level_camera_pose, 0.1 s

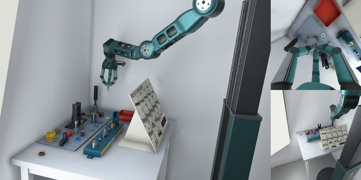R -136 347 1453, -3 100 0, -1 0 -100, 10, tips 0 -13 151, 11 7 152, -12 7 151. Base. Camera 563, 2 25 97, 100 -8 0
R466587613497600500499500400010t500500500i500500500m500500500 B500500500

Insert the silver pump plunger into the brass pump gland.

R467589608494600501468499405000t500513492i481489487m519489488
